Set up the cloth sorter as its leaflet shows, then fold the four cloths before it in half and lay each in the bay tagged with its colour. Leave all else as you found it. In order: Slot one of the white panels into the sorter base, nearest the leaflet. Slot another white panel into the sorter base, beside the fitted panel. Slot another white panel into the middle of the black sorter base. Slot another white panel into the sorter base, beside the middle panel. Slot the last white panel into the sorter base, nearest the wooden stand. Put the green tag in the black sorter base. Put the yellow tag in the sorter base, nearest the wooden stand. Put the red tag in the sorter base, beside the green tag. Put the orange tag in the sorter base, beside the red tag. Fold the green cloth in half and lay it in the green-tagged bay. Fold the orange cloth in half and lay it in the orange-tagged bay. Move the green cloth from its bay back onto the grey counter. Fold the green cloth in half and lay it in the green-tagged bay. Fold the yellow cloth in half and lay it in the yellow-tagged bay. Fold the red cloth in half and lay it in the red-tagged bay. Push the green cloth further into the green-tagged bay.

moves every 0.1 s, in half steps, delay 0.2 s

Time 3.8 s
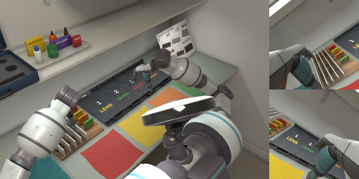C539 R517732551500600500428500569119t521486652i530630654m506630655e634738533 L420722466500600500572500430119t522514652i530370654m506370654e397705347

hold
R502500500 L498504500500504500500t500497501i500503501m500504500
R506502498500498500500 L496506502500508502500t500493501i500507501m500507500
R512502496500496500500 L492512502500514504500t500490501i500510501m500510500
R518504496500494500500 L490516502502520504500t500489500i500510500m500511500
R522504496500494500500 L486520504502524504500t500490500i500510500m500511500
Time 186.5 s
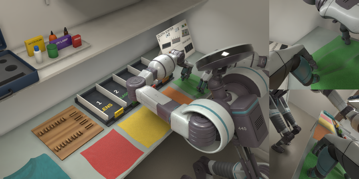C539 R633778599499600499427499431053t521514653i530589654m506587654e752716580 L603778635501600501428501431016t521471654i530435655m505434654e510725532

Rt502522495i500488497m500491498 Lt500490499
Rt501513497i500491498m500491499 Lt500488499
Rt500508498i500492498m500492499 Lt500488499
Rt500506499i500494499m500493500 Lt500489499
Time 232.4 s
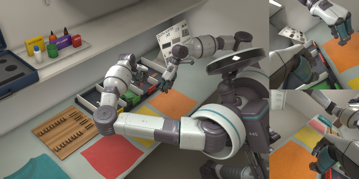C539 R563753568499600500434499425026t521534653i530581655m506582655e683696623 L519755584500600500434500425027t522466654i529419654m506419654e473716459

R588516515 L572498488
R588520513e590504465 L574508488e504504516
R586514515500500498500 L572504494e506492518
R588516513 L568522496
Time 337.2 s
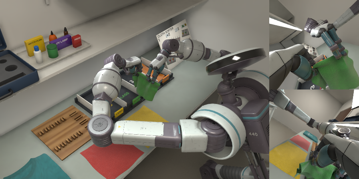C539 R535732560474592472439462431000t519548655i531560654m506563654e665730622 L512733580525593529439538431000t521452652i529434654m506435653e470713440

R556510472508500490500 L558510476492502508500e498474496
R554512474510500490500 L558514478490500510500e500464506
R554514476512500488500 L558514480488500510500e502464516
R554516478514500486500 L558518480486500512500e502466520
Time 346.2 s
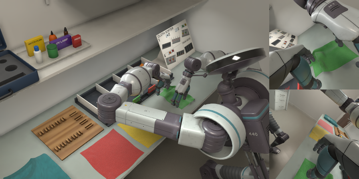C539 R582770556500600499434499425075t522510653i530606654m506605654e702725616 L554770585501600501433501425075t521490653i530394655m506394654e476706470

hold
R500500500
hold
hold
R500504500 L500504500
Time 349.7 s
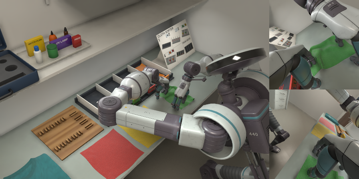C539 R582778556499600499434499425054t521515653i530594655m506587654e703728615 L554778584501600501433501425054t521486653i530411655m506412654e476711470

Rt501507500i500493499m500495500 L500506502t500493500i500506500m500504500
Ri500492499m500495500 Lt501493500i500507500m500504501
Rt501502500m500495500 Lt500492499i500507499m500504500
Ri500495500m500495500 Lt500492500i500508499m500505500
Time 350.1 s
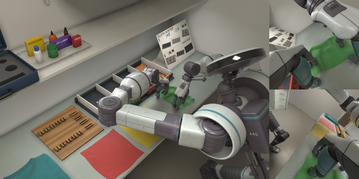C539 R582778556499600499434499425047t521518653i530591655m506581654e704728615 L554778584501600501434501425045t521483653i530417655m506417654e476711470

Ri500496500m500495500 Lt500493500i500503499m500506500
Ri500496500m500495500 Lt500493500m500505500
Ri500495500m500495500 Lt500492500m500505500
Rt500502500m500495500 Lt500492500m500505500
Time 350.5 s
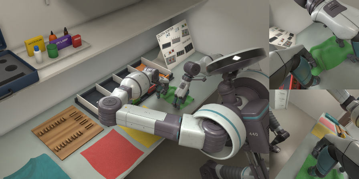C539 R582778556500600500434499425040t521519653i530583654m506575654e703728615 L554778584501600501434501425033t521477653i530424655m506423655e476711470

Ri500494500m500495500 Lt500491500m500505500
Ri500493500m500495500 Lt500489499m500505500
Rm500495500 Lt500488499m500506500
Ri500491499m500495500 Lt500488499m500505500
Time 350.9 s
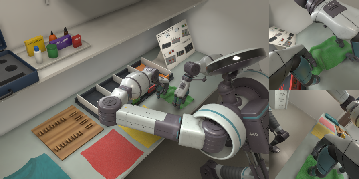C539 R582778556499600499434499425036t521518653i530581655m506569655e703728615 L554778584500600501434501425029t521475654i530422654m506429655e476711470

Ri500490499m500495500 Lt500489499
Ri500490499m500496500 Lt500490499
Ri500488498 Lt500489499
Ri500487498 Lt500490499
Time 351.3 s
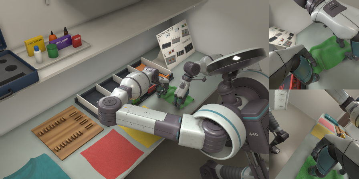C539 R582777556499600498434498425030t521520653i530578656m506563655e704728615 L554778584500600501434501425020t521469654i530422654m506435655e476710470

Ri500487498 Lt500490499
Ri500489498 Lt500489499
Rt500508500i500492498m500499500 Lt500489499
Rt501518498i499487495m500496498 Lt500489499
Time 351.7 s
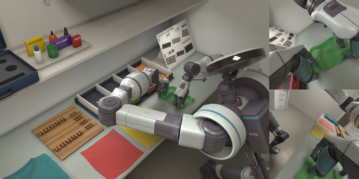C539 R582777556499600498434498425026t521520653i530572657m506561655e704728615 L554778584500600501433501425014t521464654i530422654m506436655e476711470

Rt502528495i499485493m501493496 Lt501489499
Rt503532493i499483493m501492496 Lt501489498m500503500
Lt501487498m500504500
Rt502520494m500495497
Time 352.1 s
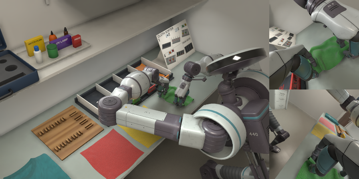C539 R582778557500600499434499425006t521531653i529557652m506557653e704728615 L554778584500600501433501425010t521459655i530422654m506436655e476710470

Rt502522494i498490496 Lt500489498
Rt502523493 Lt501489497i500504499m500502499
Lt502481493i500510497m500505497
Rt502524493 Lt503474489i500515495m501508495
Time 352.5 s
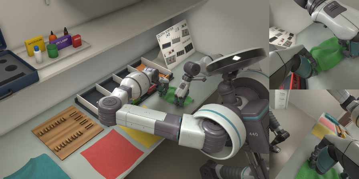C539 R582778556500600499434499425000t522536652i532554652m506556653e703728615 L554778584501600501433501425001t521452654i530422654m506439655e476711470

Ri495492496 Lt503476489i500513495m501508495
Lt502481491m501506497
hold
Ri496490495 Li499511496
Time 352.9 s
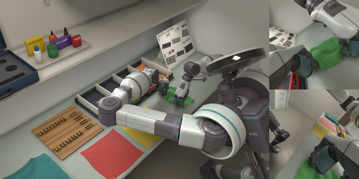C539 R582778557500600499434499425000t522537652i534554652m506557653e704728615 L554779585501600501433501425000t523441651i530428653m506442653e476711470

hold
hold
Ri494491496
hold
Ri495489495
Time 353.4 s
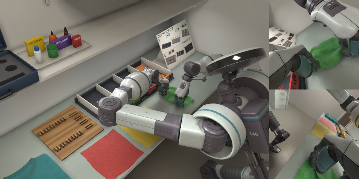C539 R582778557500600499434499425000t522539652i534555652m506555652e704728615 L554779585501600501433502425000t523441651i530428653m507443653e476711470

Ri500487494
hold
Rt504521493i502487494
hold
R498502500 L500500500
L500498500
hold
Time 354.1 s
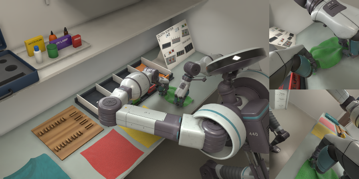C539 R582778557500600499434499425000t521540652i530557653m506555652e704728615 L554779585501600501433502425000t523441651i530428653m507443653e476711470

hold
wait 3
R500498500 L500498500
R500496500 L500494500
R500492500 L500490500e502486506
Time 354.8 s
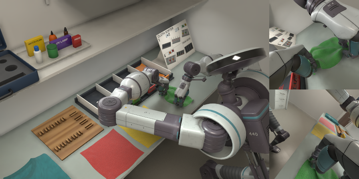C539 R582778557499600499434499425000t521540652i530557653m506555652e704728615 L554778585501600501433502425000t523441651i530428653m507443653e476711470

R502488500 L500488502
R504484498e502486502 L502484502
R502482498 L502480500
R502480500 L500480500t501488495i499507498m500499499
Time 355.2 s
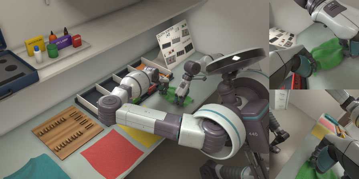C539 R582776557499600499434499425000t521540652i530557653m506555652e704727615 L554776585501600501434502425000t523441651i530428653m507443653e476709470

R502482500 L500482500t499496498i499502500m499497500
R504482500 L500482502t498503500i500497501m499495501
R504482500 L502480502t498506501i500497501m499496502
R502482500 L502482500m499496502
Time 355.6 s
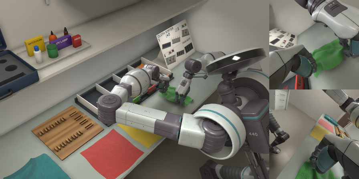C539 R583772556499600499434499425000t521540652i530557653m506555652e704725616 L554772585501600501434502425000t523441651i530427654m506441653e476707470

R500486500 L502486500
R500490500 L500490500
R502494500 L500492502t499497499i500502499m500501499
Lt501487495i500509497m501504497
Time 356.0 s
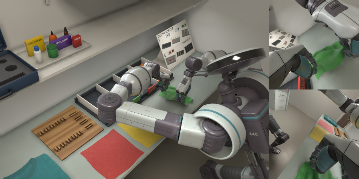C539 R583769556499600499434499425000t521540652i530557653m506555652e704724616 L554769585501600501433502425000t522446651i530424654m505437654e476706470

Lt502478491i500514495m501507496
Lt501483493i499511496m501506497
Lt500493497i499505499m501503499
Lt499501500i499500500m501500500
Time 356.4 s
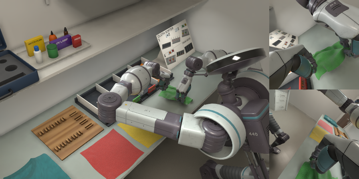C539 R584768556499600499434499425000t521540652i530557653m506555652e705723616 L554768585501600501434502425000t522440650i531428653m505438653e476705471

Lt499514502i500505500m500493502
Lt499515502m500493501
Lt498522504i500506500
Lt497522503i500502500m500498500
Lt497522502i500500501
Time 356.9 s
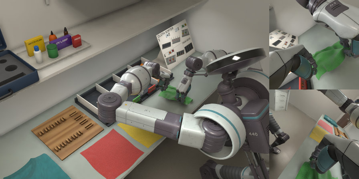C539 R584768556499600499434499425000t521540652i530557653m506555652e704723616 L554768585501600501434502425000t521450651i530431654m506434654e476705471

Lt497521501i500499501
Lt497520500
Lt497518499
hold
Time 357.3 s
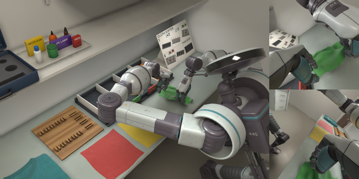C539 R584768556499600499434499425000t521540652i530557653m506555652e704723616 L554768585501600501434502425024t518476655i530432654m506432654e476705471

Lt499506499
Lt500502499
hold
Lt500499500
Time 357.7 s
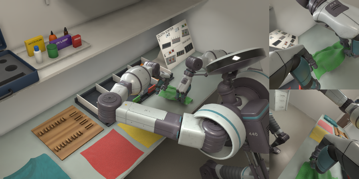C539 R584768556499600499434499425000t521540652i530557653m506555652e704723616 L554768585501600501434502425041t515493654i530432655m506432654e476705471

hold
L502500502
L506502506t500499500
L510504510
L514504512
L516504516e510494522
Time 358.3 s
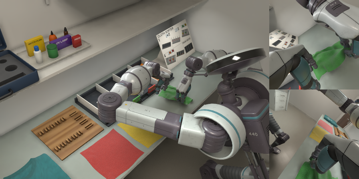C539 R584768556499600499434499425000t521540652i530557653m506555652e704723616 L555768586501600501434502425040t515492653i530432655m506432654e476705471

L518506518
L518508518
L520512516
L516514516
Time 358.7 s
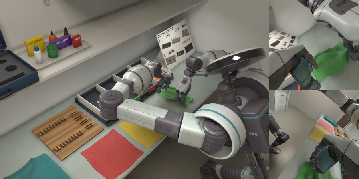C539 R584768556499600499434499425000t521540652i530557653m506555652e704723616 L558769589501600501434502425040t515492653i530432655m506432654e478705475

L512518514
L508524508
L504526504
L502524502
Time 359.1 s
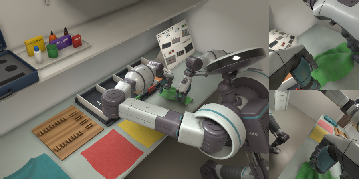C539 R584768556499600499434499425000t521540652i530557653m506555652e704723616 L561772592501600501433502425040t515492653i530432655m506432654e480707480

L502520502e502506504
L502516500e502502504
L500512500
hold
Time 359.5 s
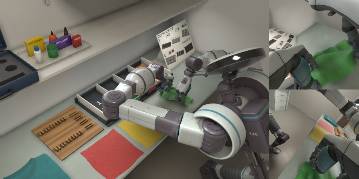C539 R584768556499600499434499425000t521540652i530557653m506555652e704723616 L562777593501600501433502425040t515492653i530432655m506432654e481710481

hold
R498500500
hold
R500500500 L500504500
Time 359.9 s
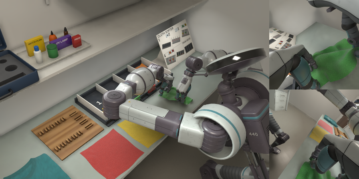C539 R584768556499600499434499425000t521540652i530557653m506555652e704723616 L562778593501600501434502425039t515492653i530432655m506432654e481710481

R504500500
R506500500
R510500500
R512500500
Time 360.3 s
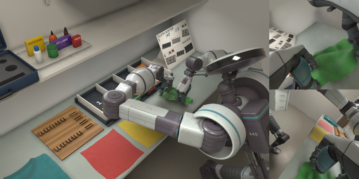C539 R584768556499600499434499425000t521540652i530557653m506555652e705723616 L562778593501600501434501425039t515492653i530432655m506432654e481710481

R516500500
R518500500
R518500500
R516500500 L500504500502500498500
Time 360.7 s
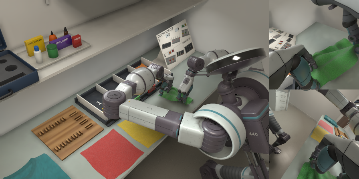C539 R587768556499600499434499425000t521540652i530557653m506555652e708722615 L562778593501600501434501425039t515492653i530432655m506432654e481710481

R512500500
R508500500
hold
hold
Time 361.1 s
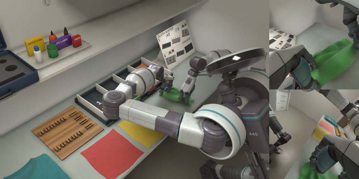C539 R590768556499600499434499425000t521540652i530557653m506555652e712721613 L562778593501600502434502425040t515492653i530432654m506432654e481710481

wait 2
Lt503485500
Lt503481501
Lt503479500
Lt502480500
Lt503479498
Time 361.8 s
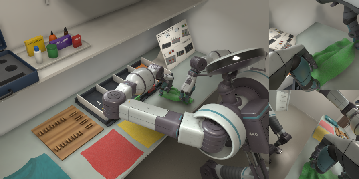C539 R590768556499600499434499425000t521540652i530557653m506555652e712720613 L562778593501600502434502425035t516487654i530432655m506432654e481710481

Lt503477497
Lt503478497
Lt503479496
L500504500t503483496
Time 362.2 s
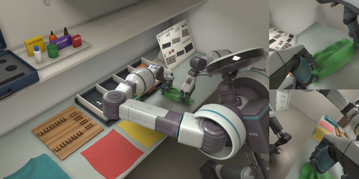C539 R590768556499600499434499425000t521540652i530557653m506555652e712720613 L562778593501600502434502425015t518467653i530432655m506432654e481710481

Lt503486497
Lt503488498
Lt503491498
hold
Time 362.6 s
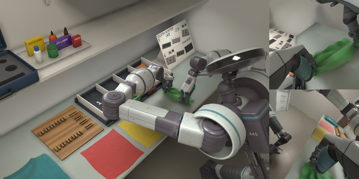C539 R590768556499600499434499425000t521540652i530557653m506555652e712720613 L562778593502600502434503425000t521449650i530432654m506432654e481710481

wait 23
Lt500508502m500503500
L500504500498500502500m500505500
hold
L500504500m500505500
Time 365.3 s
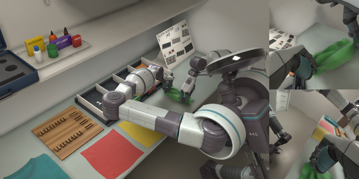C539 R590768556499600499434499425000t521540652i530557653m506555652e712720613 L562778593502600502434503425000t521447651i530430655m506432654e481711480

Lt501497500i500504499m500501499
Lt502487496i500510496m500504497
Lt503478492i499515494m501506496
Lt503476490i499515493m501507496
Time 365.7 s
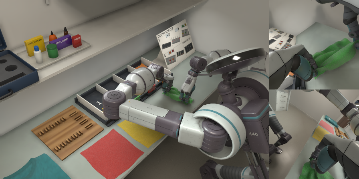C539 R590768556499600499434499425000t521540652i530557653m506555652e712720613 L562778593501600502433502425000t521454653i530432655m506437655e481710481

Lt503477491i499515494
hold
hold
R502500502 L500500500m500507497
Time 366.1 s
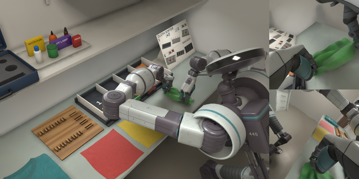C539 R590768556499600499434499425000t521540652i530557653m506555652e712720613 L562778593501600502433502425000t521451652i530435654m506437653e481710481

R502498504 L500496500
R504496506 L498490500
R506494506 L498484500t503477491
R508492508 L498480500
R508492510 L498478500
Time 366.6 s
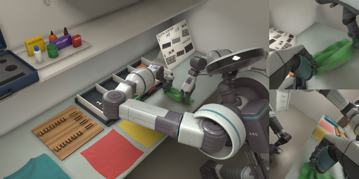C539 R591767557499600499434499425000t521540652i530557653m506555652e713720613 L562777593501600501433502425000t521450652i530435654m506440652e481710481

R508490512 L496476502i499516493m501505498
R508490510 L498476502i499516493e498484498
R508490510 L496476504e498482498
R508492510 L496478502
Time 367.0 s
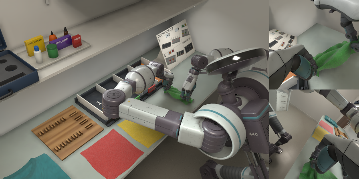C539 R592766559499600499434499425000t521540652i530557653m506555652e715718612 L562773593501600501434501425000t519448652i530435654m506441652e481708481

R508490510 L498476502
R508490510 L498474504
R506490510 L496478504
R506490510 L498476504
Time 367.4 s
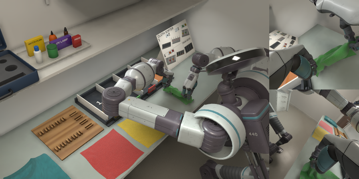C539 R594764561499600499434499425000t521540652i530557653m506555652e718717611 L561767594501600502433502425000t519448652i530435654m506440653e480704481

R506490508 L500480502
R506492508 L498484502
R504496506 L498488502
R502498506 L498492502
